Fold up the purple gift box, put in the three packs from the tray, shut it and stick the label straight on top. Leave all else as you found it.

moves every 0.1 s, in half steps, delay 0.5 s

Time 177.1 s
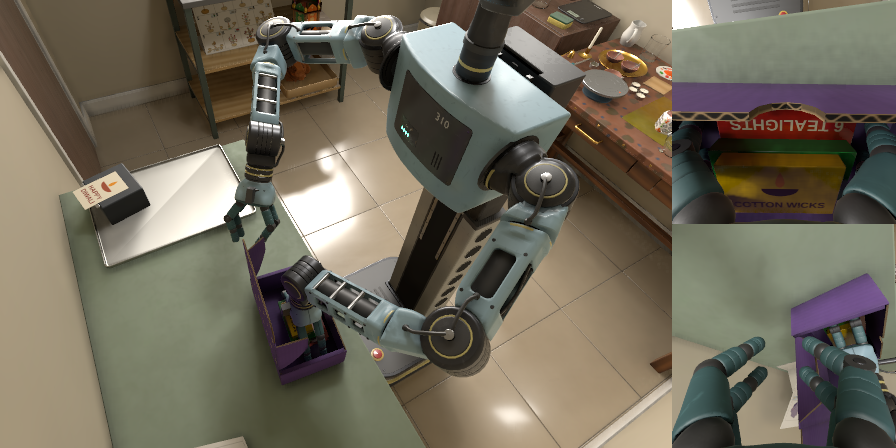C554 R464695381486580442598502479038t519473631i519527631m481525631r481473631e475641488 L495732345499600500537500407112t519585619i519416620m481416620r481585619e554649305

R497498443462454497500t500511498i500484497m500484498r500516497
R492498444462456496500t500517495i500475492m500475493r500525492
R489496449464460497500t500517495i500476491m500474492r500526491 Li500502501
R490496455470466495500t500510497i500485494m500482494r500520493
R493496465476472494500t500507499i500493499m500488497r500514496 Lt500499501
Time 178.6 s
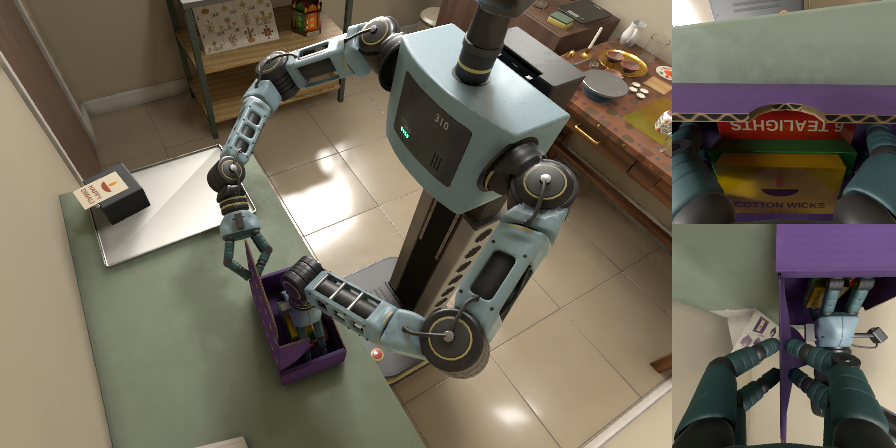C554 R467694357530545416594502535002t519489628i519508626m481512628r481490628e475655474 L495731345499600500538500407112t519585619i519416620m481416620r481585619e554649304

Rt500509496i500486493m500486493r500515492 Lm500501501
Ri500485492m500485492r500516491 Lr500499501
Rt500510495i500484492m500484492r500518491 Lt499499501
Rt500511495i500483491m500483491r500518490 Lt499498501
Rt500512494i500482490m500482490r500519489
Ri500481489m500481490r500520488 L504506501t499502499i500497498m500497498r500502499
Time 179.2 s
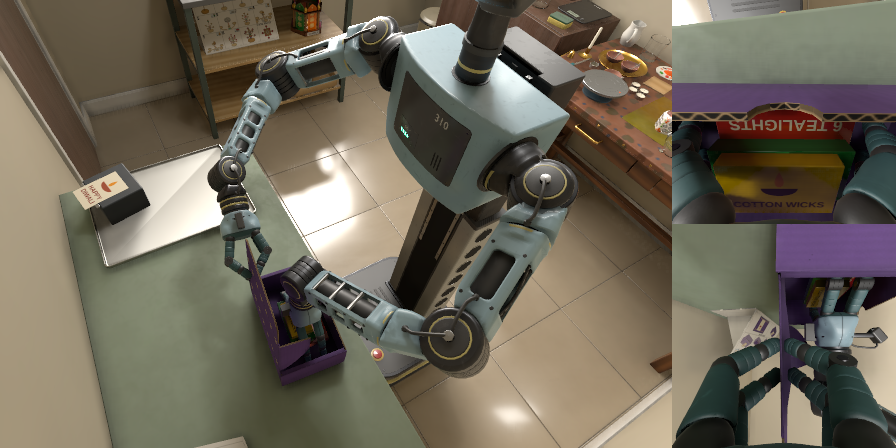C554 R468694357530545416594502534000t519491628i519506627m481510628r481492628e475655474 L495731345500600500538500407112t519584620i519415620m481415619r481584620e554649304

Rt500513493i500480488m500480489r500521487 L502462501500500500500i500496498m500496498
Rt500514493i500479487m500479488r500522487 L500412500500496500500t500493504i500506504m500506503r500493504
L499368498t501488508i500512508m500512508r500488508
L506358500t501488507m500511507r500488507
L525378510t500488508i500508505m500510506r500490506
L545402513t500487506i500514506m500514507r500487507e519456477
L558420501t500488504i500514505m500513505r500488505
L559426482498504499500t500488502i500512504m500512504r500489504
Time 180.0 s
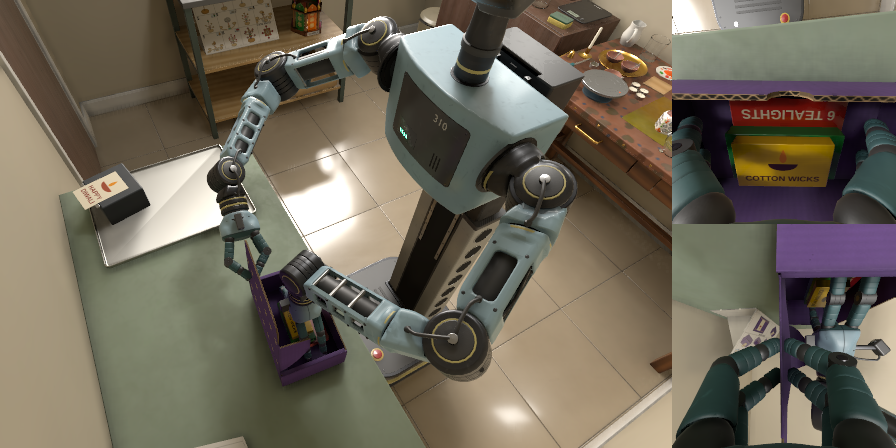C554 R467694357530545416594502535000t519491628i519506627m481510628r481492628e475655474 L495723345500600500539500408112t518582621i519416621m481416620r481583620e554647303

L554428461492516502500t500487500i500512501m500511501r500490501
L548430448486528504500t500489500i500513501m500514501r500487501
L544434439483536505500t500489500i500512500m500513500r500488500
L539434436483540505500t500489500i500512500m500512500r500489500
L534436433481540505500t500489500i500511500m500512500r500489500
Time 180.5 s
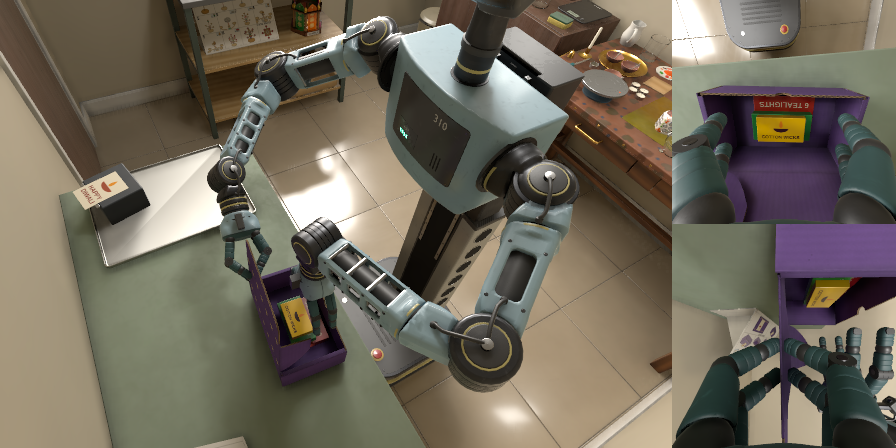C554 R468694357530545416594502535000t519491628i519506627m481510628r481492628e475655474 L501700346499600500539500408111t519563631i519435630m481434630r481566630e559637297

L529438430481540505500t500489500i500512500m500512500r500489500
L524440426481540505500t500489500i500511500m500512500r500489500
L517440423481540505500t500490500i500511500m500512500r500489500
L505440424481540507500t500495500i500510500m500510500r500489500
L490442428481540507500t500497500i500505500m500505500r500495500
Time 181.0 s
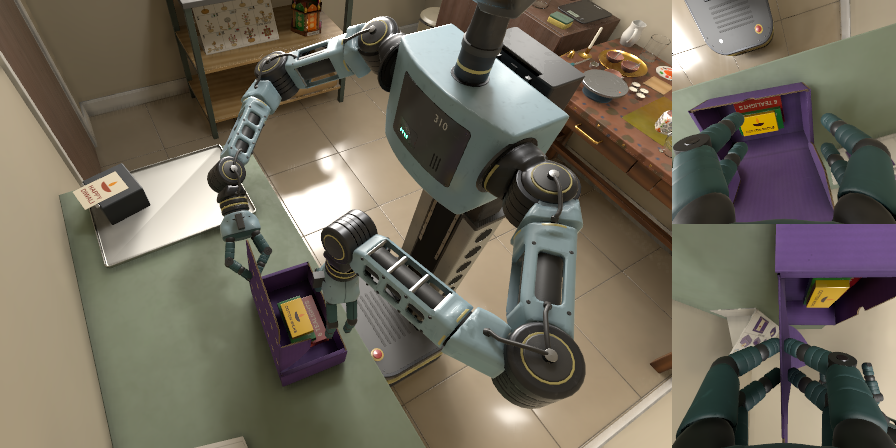C554 R468694357530545416594502535000t519491628i519506627m481510628r481492628e475655474 L510685334494599491518492402076t519544631i519452631m481452631r481549631e571629291

L469442436481540507500i500504500m500504500r500495500
L452444444481540507500t500495499i500506499m500506499r500494499e496480501
L440446454479538508500t500487497i500518496m500518496r500482496e480482501
L434448459479538508500t500500499i500501500m500501500r500498500e473484501
Rt500509496i500486492m500486493r500515492 L430450462479540508500t500504501m500496501e469488502
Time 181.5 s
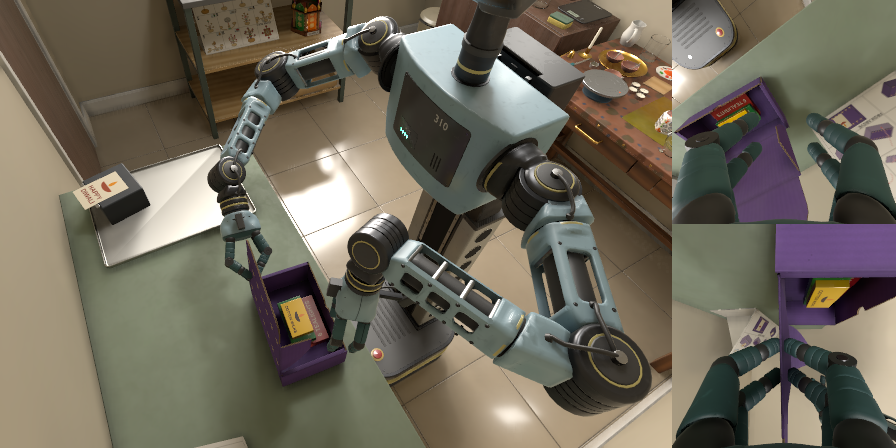C554 R468694357530545416594502535000t519491628i519506627m481510628r481492628e475655474 L513672318484597481489479403047t519531631i519468631m481468631r481534631e586623288

Rt500510495i500484491m500484492r500517491 L428450463482540509500e468486504
Rt500508497i500487493m500487494r500514493 L425452466482540509500e466488505
Rt500510495i500484491m500484492r500517491 L425454472482540509500t500501500e464488505
Rt500512494i500481489m500481490r500520489 L419462492480540509500
Rt500514492i500479486m500479488r500523486 L417476515480540509500
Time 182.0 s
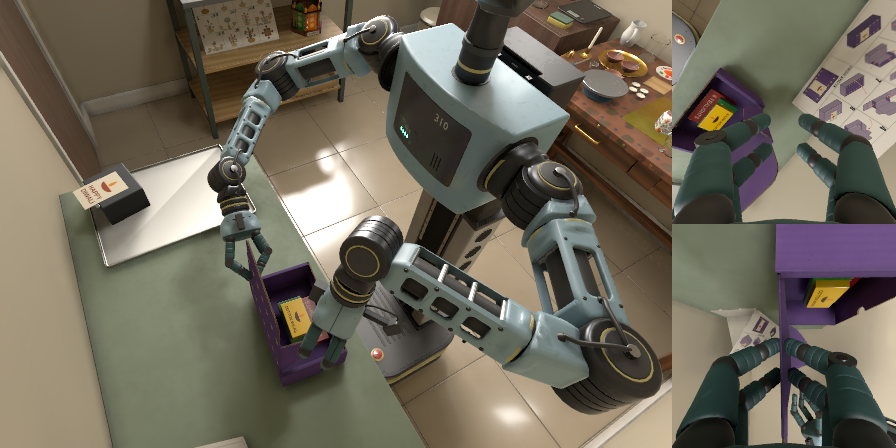C554 R468694357530545416594502535000t519491628i519506627m481510628r481492628e475654474 L503662307474593474465466412027t519522630i519479630m481479630r481523630e586620288

Rt500512494i500482489m500482490r500520489 L422492541480540509500
Rt500513493i500480487m500480489r500521487 L429504560482540509500
Rt500514493i500479486m500479488r500522486 L439512574482540509500
L447516582484540508500
L455516588485532506500
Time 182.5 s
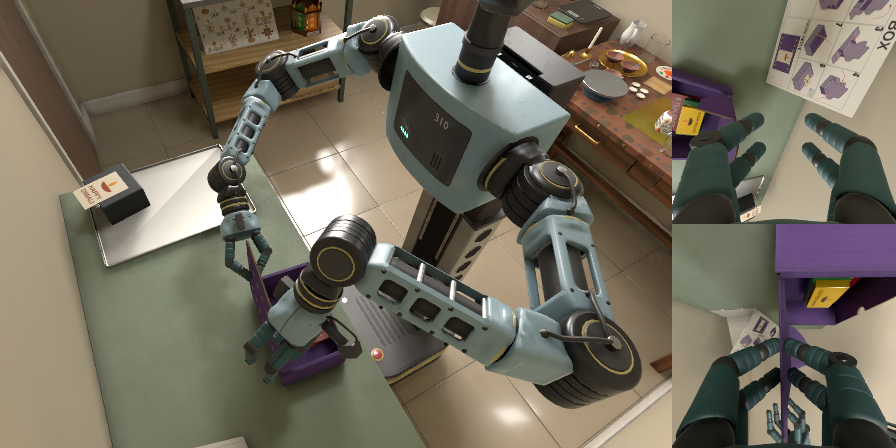C554 R468694357530545416594502535000t519491628i519506627m481510628r481492628e475654474 L486651300461588472444453432041t519529631i519471631m481471631r481529631e578617289

L462516591489524505500e448496522
L464516592495514503500e441494528
L469514587e438498533
L479510561
L492506533
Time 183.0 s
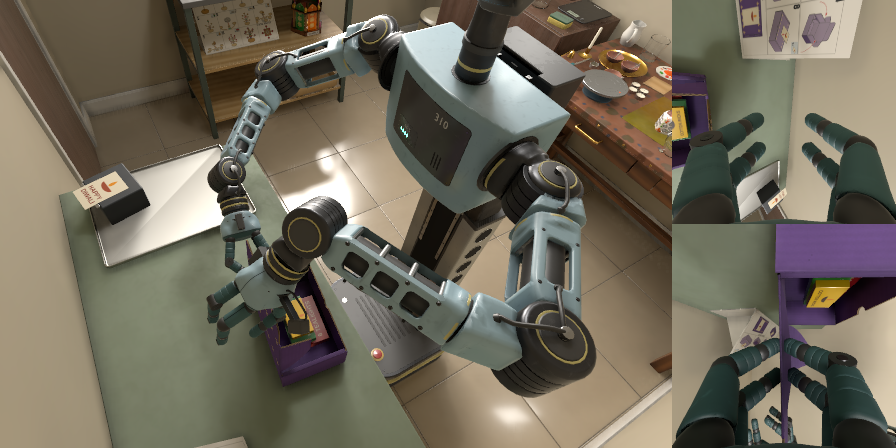C554 R468694357530545416594502535000t519491628i519506627m481510628r481492628e475654474 L469652314447581474429441461041t519529631i519471631m481471631r481529631e567617292

hold
hold
hold
L519506503
L539514506
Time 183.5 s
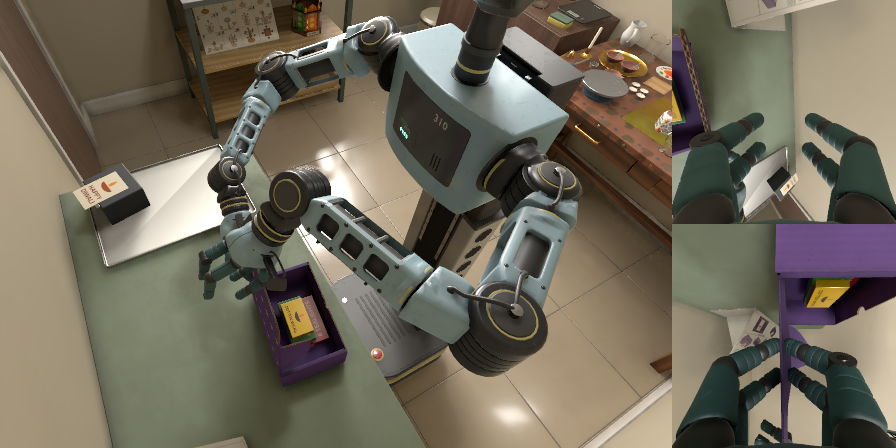C554 R468694357530545416594502535000t519491628i519506627m481510628r481492628e475655474 L462655331443579476427439469041t519529631i519471631m481471631r481529631e555617298

L553518513501498496500
L556518518502498491500
L554520523505500488500
L552528524507500486500
L545540521507500486500i500497500
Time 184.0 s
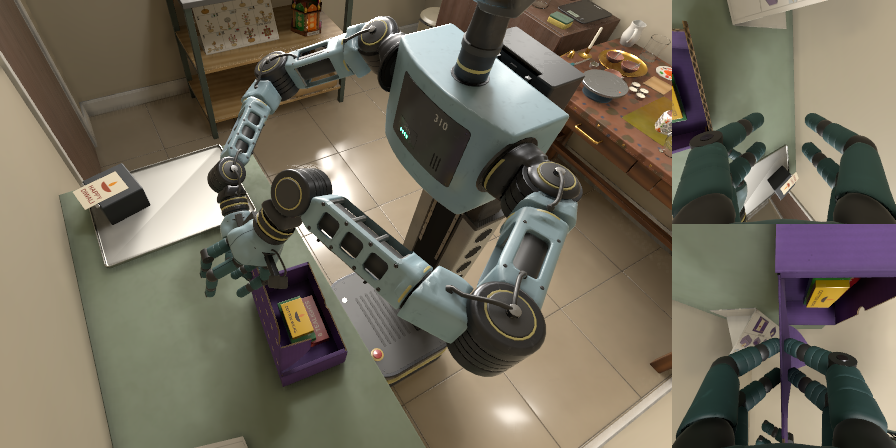C554 R468694357530545416594502535000t519491628i519506627m481510628r481492628e475655474 L464656332443579476428438469041t519529631i519471631m481471631r481529631e555617298

L538550517507500486500m500496501
Rm500477487r500520488 L528558511507500486500i500493501m500494501
L519564508506500484500i500493501m500494501
Rt500508496i500486492m500484493r500513493 L514566507506500484500i500494501m500495500
R500500500500500500500t500507497i500489494m500488494r500510495 L514562507507500486500m500495500
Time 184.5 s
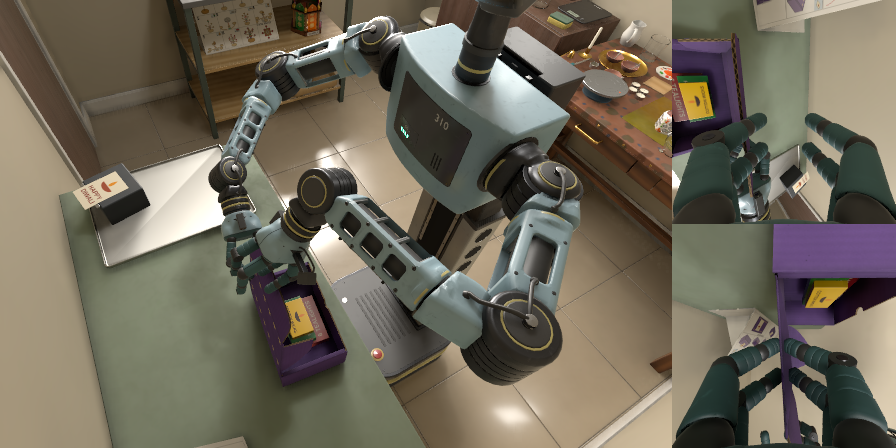C554 R468694357530545416594502535000t519491628i519506627m481511628r481494627e475655474 L476660336448583478424444467038t519529631i519475630m481475631r481529631e559618295

R498500494499496502500t500502499i500496498m500496498r500504498 L512546505504500491500i500494501
R494500491499494504500t500499500i500501500m500501500r500499500 Lm500494501
R494500502501496504500t500497500i500503500m500502500r500497500 Li500493501m500494501
R498500523503502503500t500500499i500501500m500499500r500499500
R493500551507512504500t500498500i500502500m500501500r500497500
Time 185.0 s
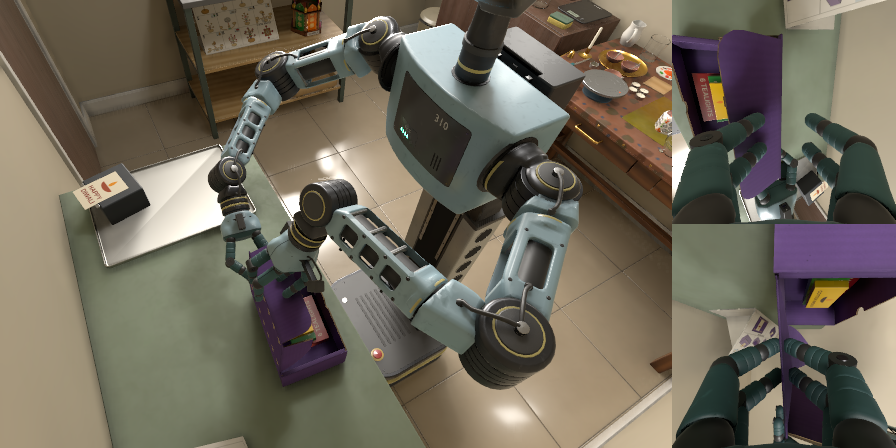C554 R468694357530545416594502535000t519491628i519506627m481511628r481493628e475655474 L481671338458589482418455465040t519529631i519473630m481473631r481529631e559622295

R487498578514520505500t500490502i500511502m500509501r500488502 L502504501
R477500601520526505500t500482502i500518503m500517501r500480503 L509508504i500497501m500499501e500494500
R477502609522528507500t500491501i500511502m500511501r500487502 L516512506e505496497
R512516586521512503500t500490501i500513502m500510501r500487501 L523514508i500498501m500501500e509504496
R557532551516494500500i500509501m500504501 L525516510i500499501e509508496
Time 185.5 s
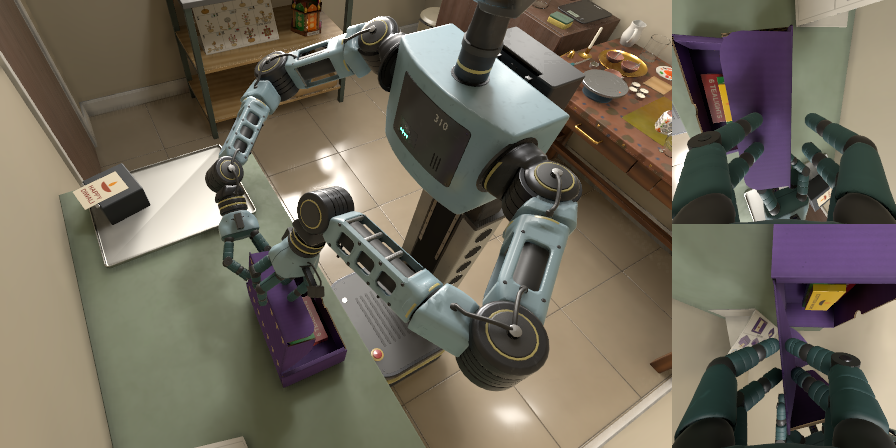C554 R467694358530546417593504536005t518488628i519509627m481515629r481491628e475654474 L482676339461591483417458464043t519529631i519469631m481469631r481529631e559624295

R590546522514478498500 L525516510m500502500
R599554507512474499500 L525516508i500499501m500502500
R590562487510476499500i500502500 L525516508
R573566471508480498500 L523516510i500497500
R544548470r500499501 L517512508
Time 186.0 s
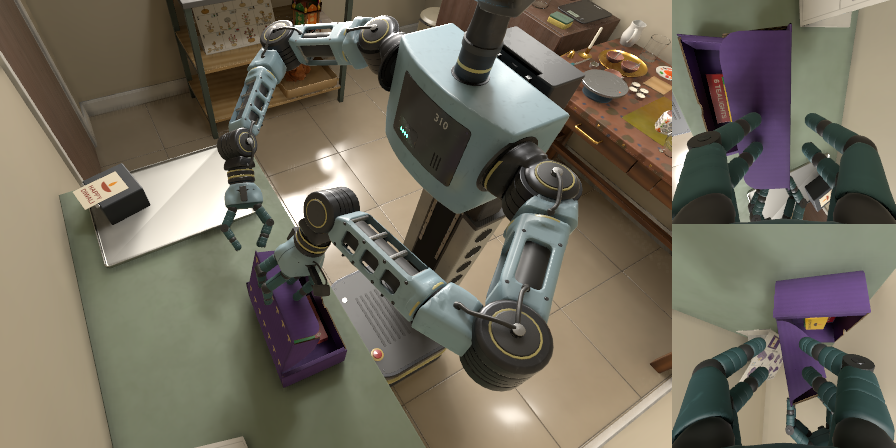C554 R465696378516558420597504522037t518472631i519525630m481529631r481473630e478644492 L485677340461591483417458464044t519529631i519469631m481468632r481529631e560624295

R522526482
hold
Lm500501500
hold
R500500500
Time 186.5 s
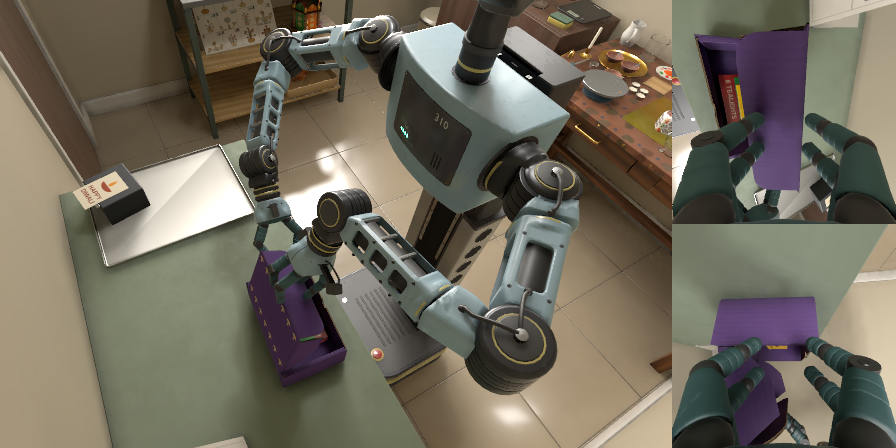C554 R482707378528563428593501537045t518469631i519530631m481531631r481469630e478648489 L490680342461591483417458464041t519529631i519472632m481470632r481529631e561625294

R494506500500496500500
R491514498500494500500 L502504499m500500499
R491526498 L514514505500498500500
R496530499 L525528510500496500500
R500524500 L533544514m500499500
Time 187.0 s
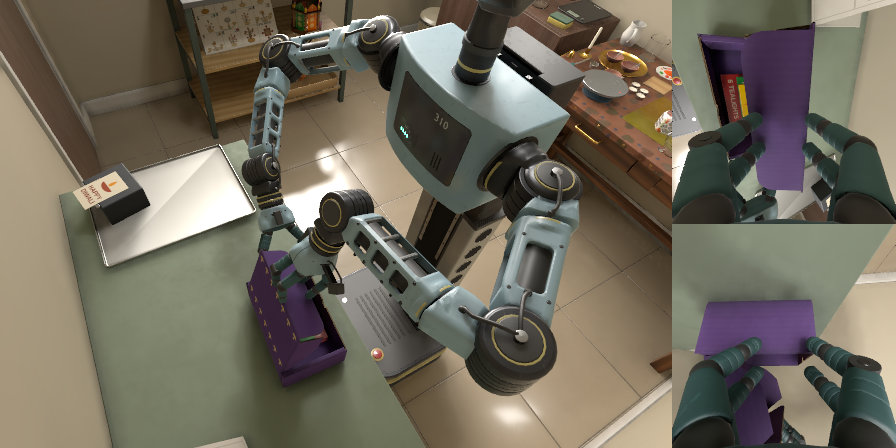C554 R485711375530564429592500539045t518469631i519531631m481531631r481468631e477650486 L490680342461591483417458464043t519529631i519470631m481471631r481529631e562626294

L533556514
R499512502502500501500m500501500 L521568509501498498500i500499500
L512568505i500502500
R499512502 L509566504i500503500
L510564506m500500501
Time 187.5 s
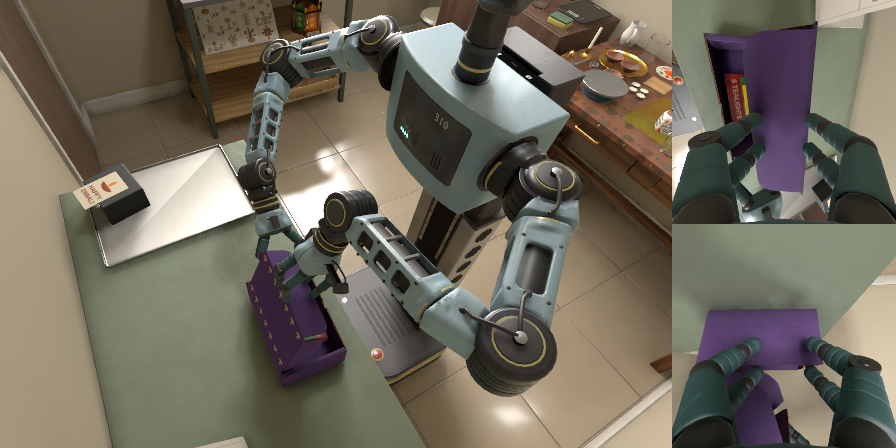C554 R483714375532564430591500542045t518469631i519531631m481531631r481468631e478652484 L493682344461590483417457463043t519530631i519470631m481471631r481529631e562626294

L512562507i500503500e499524504
Rm500500501 L514560507500500500500i500504500m500501501
L514546507504500491500i500504499
L512532505509500479500t500499500i500505499m500504500
Rr500499500 L507516502514500467500i500506499
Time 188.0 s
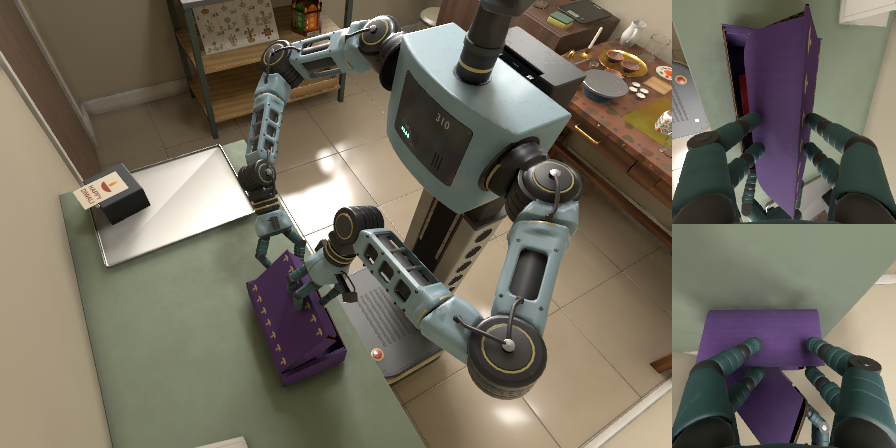C554 R483715374532563430591500541045t518469631i519531631m481532631r481469631e478653484 L498696345462591483417458462045t519530631i519468631m481470631r481530631e563633294

L502506501517500462500m500506499
L500502500520500460500t500498500i500505499r500498499
R499506504 L500502500520500460500
R497482513 L502504501520500458500
R488452524t500494500i500506500m500506501r500493500 L502508501518500460500r500498500
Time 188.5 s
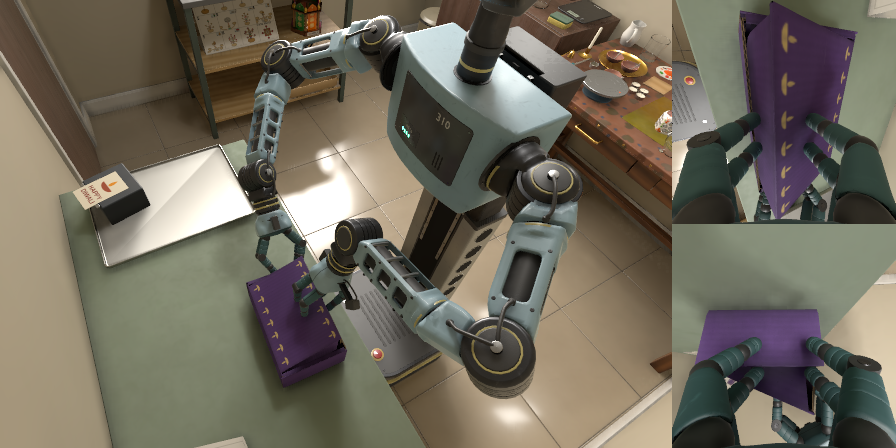C554 R483715374532563430591500542045t518469631i519531631m481531631r481469631e478653484 L501705347466593484416462462046t519530631i519468631m481468632r481530631e563637295

R458422546t500482500i500518500m500521500r500479499 L503512503515500469500i500501500
R433408567502502501500m500518499 L503514503510500483500m500500499
R418410588510510497500m500512499r500488500 L503514503506500490500t500498500i500498500m500498500r500501500
R418418604517520494500m500503499 L502516501
R421434618525528491500
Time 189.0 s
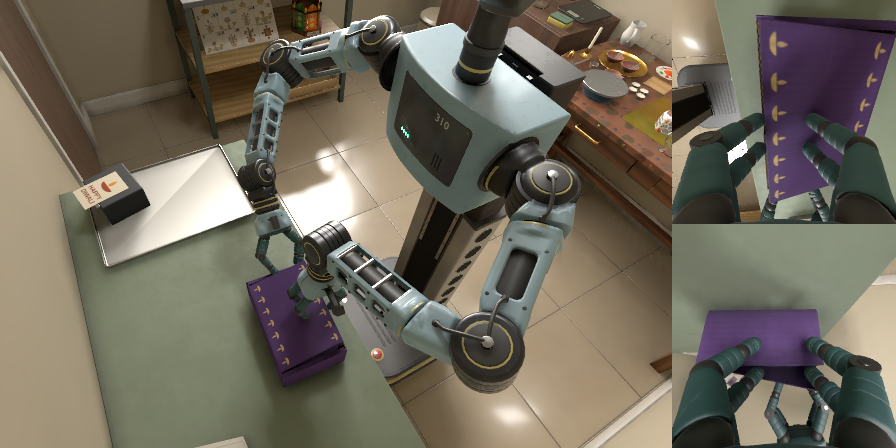C554 R483714375532564430591499542045t518469631i519531631m481531631r481469631e478653484 L502706347494600497409493459041t518530631i519473631m481472631r481529631e559636297

R429448630530532490500r500501500 L502502499
R435462639532534489500 L502474499
R440470644532534488500 L503446495500502500500t500505500i500493500m500494500r500506500
R445476647532534489500 L506436474500518500500t500518500i500481500m500482500r500518500
R448480650532534489500 L506444451501536502500t500529500i500471500m500471500r500529500
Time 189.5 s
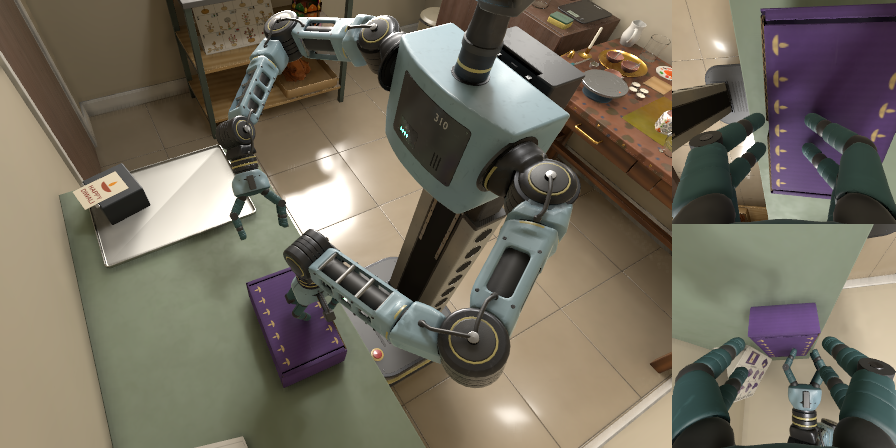C554 R468696392528568432594496534080t518452631i519548631m481549631r481450631e479641497 L502710348509600504409510459040t519529631i519472630m481472631r481529631e556638299

R455482650532534489500 L504462435503556503500i500474500m500474500r500525500
R459484653532534489500 L499476434503568503500t500516500e525474483
R470486655532534489500 L498488436502576506500t500507500
R477488657532534489500 L494494437502578506500t500503500r500503500
R488490660534534489500e549476529 L493496440502578506500i500499500
